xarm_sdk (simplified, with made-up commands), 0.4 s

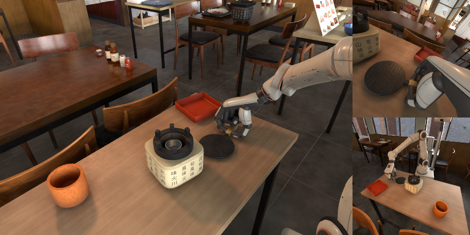R 449 -313 -4, 5 24 -97, 98 -20 0, 5, tips 24 48 151, 26 87 152, 9 62 99, -14 57 89, -30 56 80. Camera 217 389 585, 46 -68 -57, -84 -54 -3
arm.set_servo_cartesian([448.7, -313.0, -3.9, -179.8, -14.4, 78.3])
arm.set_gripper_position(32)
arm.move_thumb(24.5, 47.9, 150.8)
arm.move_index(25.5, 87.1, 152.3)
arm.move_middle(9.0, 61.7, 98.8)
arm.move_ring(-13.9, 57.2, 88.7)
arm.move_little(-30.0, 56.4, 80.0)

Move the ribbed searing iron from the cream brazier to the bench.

arm.set_servo_cartesian([449.2, -313.6, 2.3, -179.8, -14.4, 78.3])
arm.set_gripper_position(135)
arm.move_thumb(23.3, 37.0, 154.7)
arm.move_index(23.2, 97.2, 157.5)
arm.move_middle(9.0, 60.9, 105.0)
arm.move_ring(-13.9, 57.3, 93.6)
arm.move_little(-30.0, 55.4, 84.3)
